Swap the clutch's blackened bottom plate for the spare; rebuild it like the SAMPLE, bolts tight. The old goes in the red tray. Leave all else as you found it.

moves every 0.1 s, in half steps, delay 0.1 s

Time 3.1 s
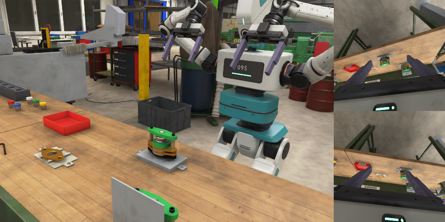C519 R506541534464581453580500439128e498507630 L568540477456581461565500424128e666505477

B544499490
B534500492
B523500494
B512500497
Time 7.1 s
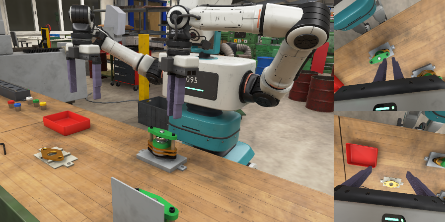C519 R426566476499600498579499438128e420520549 L505569430498600498554499416019e578503406

L500542506
L501524501
hold
hold
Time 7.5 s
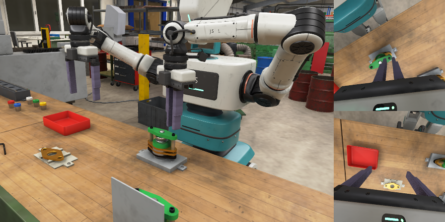C519 R426567477500600500578500438128e420521549 L505576431500600500553500415019e575505404

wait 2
L500512500
L500524500
L501530501
L501526501500506500500
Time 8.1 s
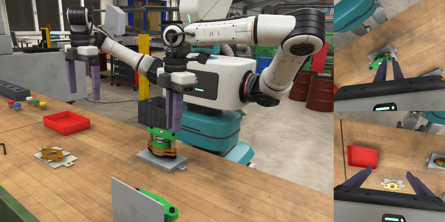C519 R426567477500600500578500438128e420521549 L505579431500600500553500415019e575506404

L500516500500542500500
L500506500500580500500e496524484
L500502500500598500500
L500500500500602500500e495526483
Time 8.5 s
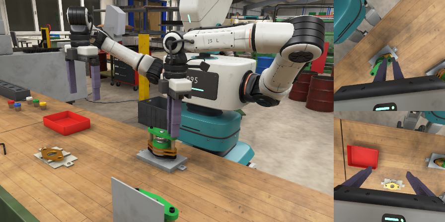C519 R426567477500600500578500438128e420521549 L505582431500600500525500403019e574510401

L499500499500602500500
L500500500500600500500
L500500500500600500500e493526487
L500500500500602500500
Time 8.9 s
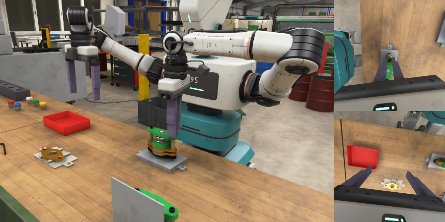C519 R426567477500600500578500438128e420521549 L505582431500600500451500413019e572517397

L500500500500602500500e493522490
L501500499500602500500
L500500500500602500500
L500500500500600500500e495522491
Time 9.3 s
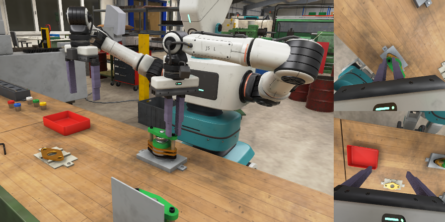C519 R426567477500600500578500438128e420520549 L505582431500600500404500471019e571522395

L500500500499600501500
L500500500499602501500
L500500500500602500500e492522494
L500500500500602500500
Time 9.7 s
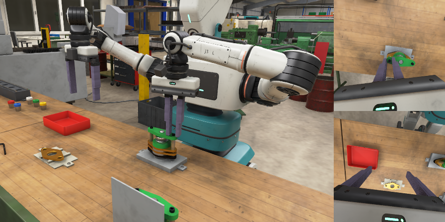C519 R426567477500600500578500438128e420521549 L505582431499600500411500545019e569528393

L500500500500602500500
L500502500500598500500e490520496
L499502501500578500500
L500500500500554500481
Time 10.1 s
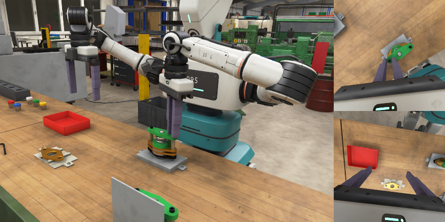C519 R426567477500600500578500438128e420520549 L505582431500600500466500594019e567532392

L500500500500532500500
L500500500500516500500
hold
hold
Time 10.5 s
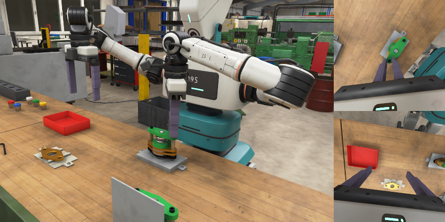C519 R426567477500600500578500438128e420520549 L505582431500600500494500600019e566534391

hold
hold
hold
hold
L500500500500456500500e515464507
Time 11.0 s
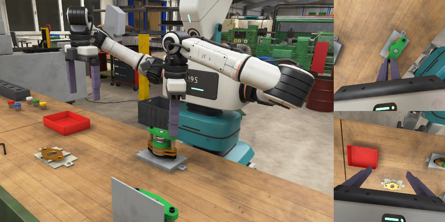C519 R426567477500600500578500438128e420520549 L505583431500600500494500600009e566534391

L500500500500412500500
L500500500500396500500e514464509
L500500500500396500500
L500500500500394500500e510472510
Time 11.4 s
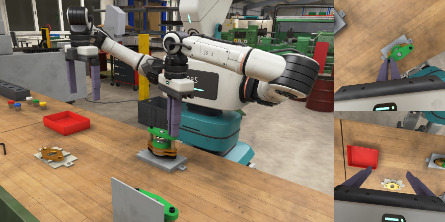C519 R426567477500600500578500438128e420520549 L505583431500600500446499584009e569527393

L500500500500394500500
L500500500500394500500
L500500500500394500500e508470512
L500500500500394500500
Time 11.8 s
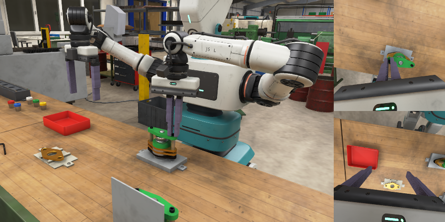C519 R426567477500600500578500438128e420521549 L505582431499600500402499520009e571522395

L500500500500396500500
L500500500501396499500
L500500500501394499500
L500498500500394500500
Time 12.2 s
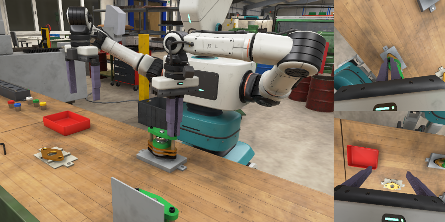C519 R426567477500600500578500438128e420521549 L505582431500600500417500444009e573517397

L500498500500394500500e505470517
L499498499500396500500
L499500499500396500500e504468521
L499498499500394500500
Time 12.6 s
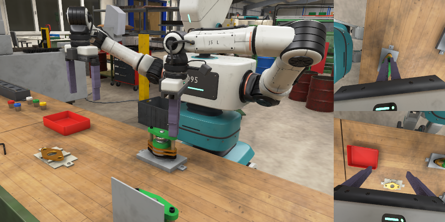C519 R426567477500600500578500438128e420520549 L505582431500600500482500402009e574511400

L499498499500394500500
R499500499 L499498499500394500500e504468527
L499498499500394500500
L499498499500394500500e502466531
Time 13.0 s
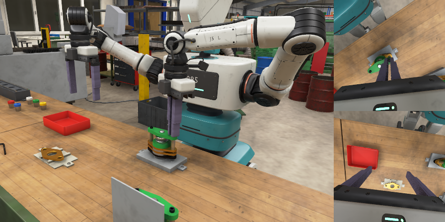C519 R426567477500600500578500438128e420521549 L505582431500600500558501418009e575505405

L499498499500396500500
L499498499499396499500e500464535
L499498499499394499500
L499498499500394500500e501484518
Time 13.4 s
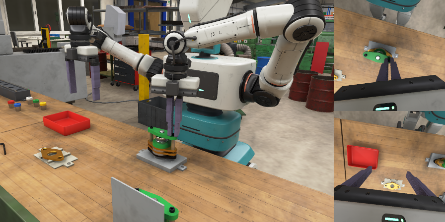C519 R426567477500600500578500438128e420521548 L505582431500600501599500484009e576497411

L499498499499400501500e503494509
L499498499499420501500
L499498499500444500510
L499498499500468500500
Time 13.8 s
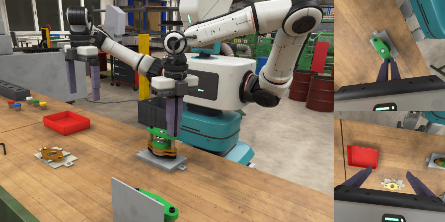C519 R426567477500600500578500438128e420521548 L505582431500600500585500553009e576494415

R500500500 L499500499499484501500
L500500500499494501500
hold
L500500500
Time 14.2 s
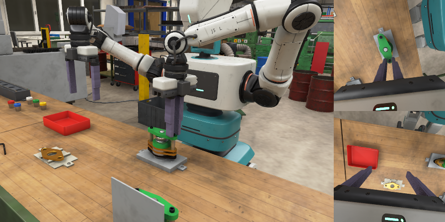C519 R426567477500600500578500438128e420521548 L505582431500600500575500566019e576493417

hold
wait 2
L500500500500546500500
L500500500500592500500e499526467
L501500499500608500500
